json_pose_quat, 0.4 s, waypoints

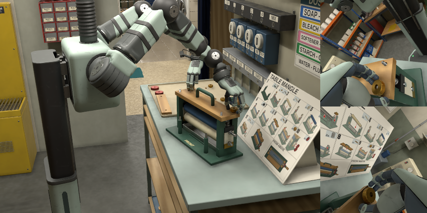R 531 -198 1058, -3 -2 -100, 37 -93 1, 36, tips 12 15 104, 20 64 105, 5 64 105, -8 34 55. L 494 97 1057, -4 -3 -100, 59 80 -5, 37, tips 13 -14 104, 20 -64 105, 5 -64 105, -8 -34 55. Base. Camera -152 -1341 1605, 30 88 -38, 94 -34 -3
{"right": {"position": [0.531, -0.198, 1.058], "rotation": [0.006, 0.982, 0.186, -0.017], "gripper": 0.036, "thumb": [0.012, 0.015, 0.104], "index": [0.020, 0.064, 0.105], "middle": [0.005, 0.064, 0.105], "ring": [-0.008, 0.034, 0.055]}, "left": {"position": [0.494, 0.097, 1.057], "rotation": [0.017, -0.312, -0.950, 0.019], "gripper": 0.037, "thumb": [0.013, -0.014, 0.104], "index": [0.020, -0.064, 0.105], "middle": [0.005, -0.064, 0.105], "ring": [-0.008, -0.034, 0.055]}, "base": [0.000, 0.000, 0.000]}

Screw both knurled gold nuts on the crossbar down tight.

{"right": {"position": [0.529, -0.197, 1.059], "rotation": [0.011, 0.852, 0.524, -0.007], "thumb": [0.012, 0.014, 0.104], "ring": [-0.009, 0.034, 0.055]}, "left": {"position": [0.494, 0.099, 1.058], "rotation": [0.007, 0.003, -1.000, 0.024], "thumb": [0.013, -0.015, 0.104], "index": [0.020, -0.065, 0.105], "middle": [0.005, -0.063, 0.105], "ring": [-0.008, -0.033, 0.055]}}
